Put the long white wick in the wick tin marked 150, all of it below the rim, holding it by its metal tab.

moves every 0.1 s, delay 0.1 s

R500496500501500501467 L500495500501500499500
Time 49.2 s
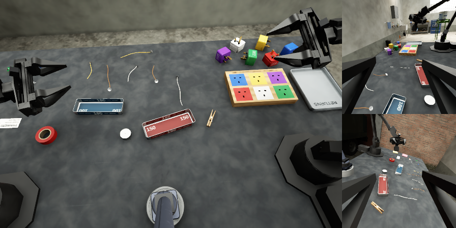C559 R560585346403517485480471594066 L432596333593509535533520407066

R495498502504500499500
R487502506507499496500
R477507511512498492500
R468512517516497488500
R463516520519496486500
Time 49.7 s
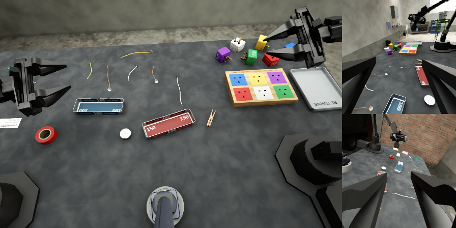C559 R555587348404524485477465591033 L432596333593509535533519407066

R460518521520496485500
R460518521521496484500
R461518520521496484500
R462517519521496484500
R463517519521496484500
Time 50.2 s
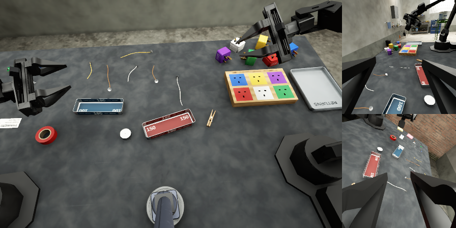C559 R541596355413548490463450578033 L432596333593509535533519407066

R465517519521496484500
R466517519521496484500
R467517519521496484500
R468517518521496485500
R470516517521496485500
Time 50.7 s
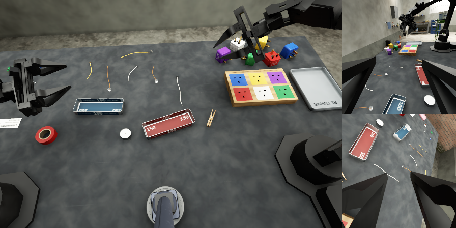C559 R529604362426567500447442562033 L432596333593509535533519407066

R471515517521496485500
R472515517521496485500
R473516517521496485500
R474516517521495485500
R474516516521495485500
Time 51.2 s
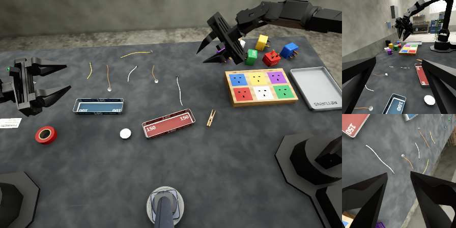C559 R519614368444581517430442542033 L432596333593509535533519407066

R475516516522495485500
R477516515522495485500
R478516515522495485500
R480516514522495485500
R481515514522495485500
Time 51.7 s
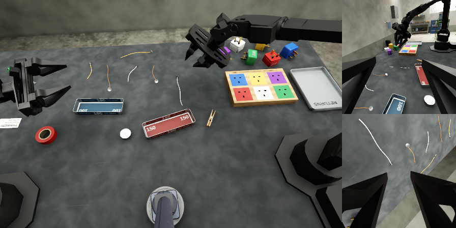C559 R512623373461585536416451524033 L432596333593509535533519407066

R482515513522494485500
R483514513521494485500
R483514512521494485500
R484514511521494485500
R486514511521495484500
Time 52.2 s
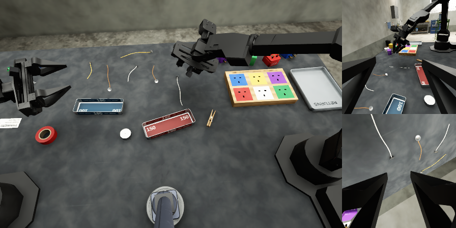C559 R508630377474580554407464509033 L432596333593509535533519407066

R488514511521495484500
R489514510521495484500
R490515510521495484500
R491515509521495484500
R492513508520495485500
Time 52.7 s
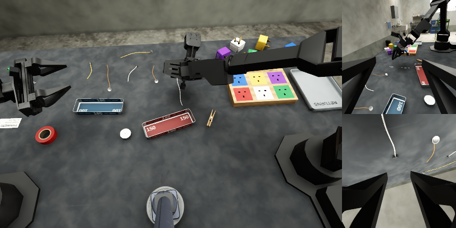C559 R505639381487568572401485497033 L432596333593509535533519407066

R493510506518495487500
R494505504513496491500
R495500503
R496496502505499498500
R496494502
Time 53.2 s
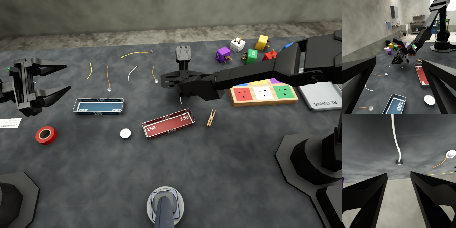C559 R505644382492558581400499492033 L432596333593509535533519407066

hold
R496493501502500502494
R496494505
R496496511502502502500
R496500518502503502500
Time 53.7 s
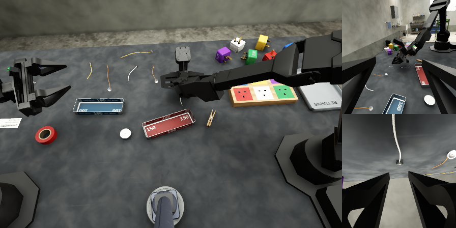C559 R504644382493557582400499492027 L432596333593509535533519407066

R496503524501504502500
R498504524501504502500
R498504521501504502500
R498502515
hold
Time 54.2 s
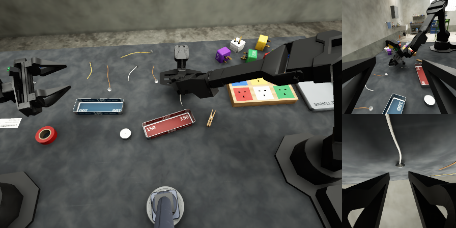C559 R504648389497557582400498497027 L432596333593509535533519407066

hold
hold
R496494504
R495497505501500501500
R494501506
R495502506
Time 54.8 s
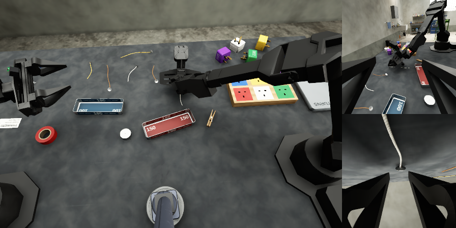C559 R504649390497557582400499497027 L432596333593509535533519407066

R496501506
R496497505501500501500
R496495505
R496494504501500501496
R497494504
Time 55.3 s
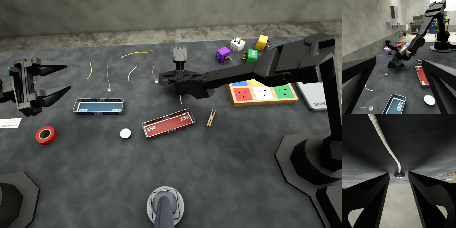C559 R504651391497557582400499497023 L432596333593509535533519407066

R497494504501500501496
hold
R497494503501500502496
hold
R497494503501500502496
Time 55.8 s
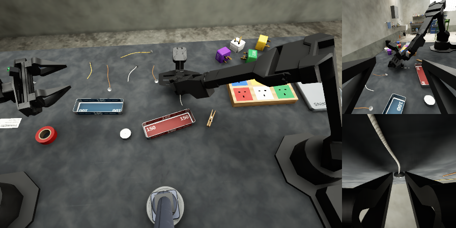C559 R504651391498557582400500497017 L432596333593509535533519407066

hold
R497494503501500501496
hold
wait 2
R498481502
R498467501501499502500
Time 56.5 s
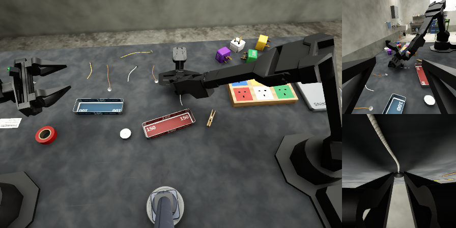C559 R503651391498557582400500497014 L432596333593509535533519407066

R498451500501495502500
R496435500502490504500
R495428499502484504500
R495429497502479505500
R495433494502477504500
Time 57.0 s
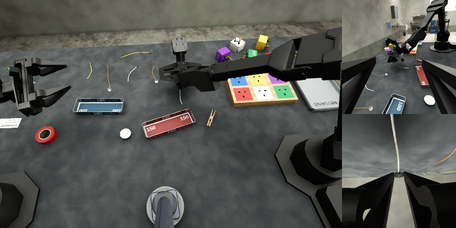C559 R503639389487559580402503483014 L432596333593509535533519407066

R495436491502476504500
R496439488501475504500
R496442485501475504500
R497444481501475504500
R497446477501476504500
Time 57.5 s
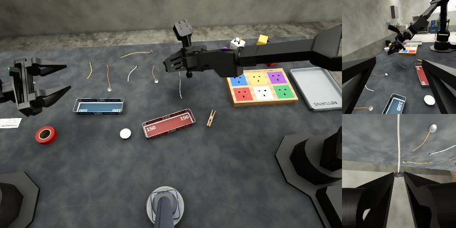C559 R501624384462561570413503451014 L432596333593509535533519407066

R498448472500476504500
R498450469500476504500
R498452466499477505500
R498456464499477505500
R498459462498478504500
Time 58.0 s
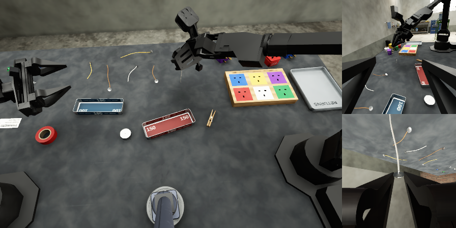C559 R500613372443564552435504424014 L432596333593509535533519407066

R498463460498478504500
R498467457497478503500
R499471455497477501500
R500475454497477500500
R500478453497477499500
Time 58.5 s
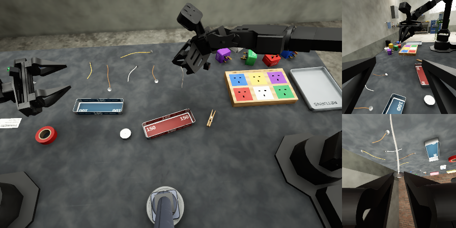C559 R499607357432567529462503407014 L432596333593509535533519407066

R500481452498477499500
R500484452499476498500
R500487454499476497500
R500489457500476496500
R499491461500476495500
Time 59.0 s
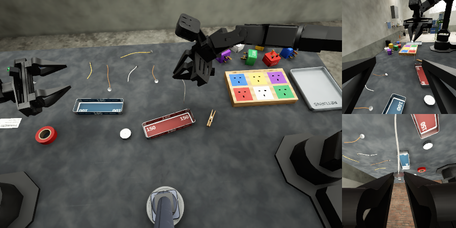C559 R499608340433574505493501400014 L432596333593508535533519407066

R498490466501476495500
R497493472501477495500
R497499478502477494500
R497503484502480494500
R497502489502483494500
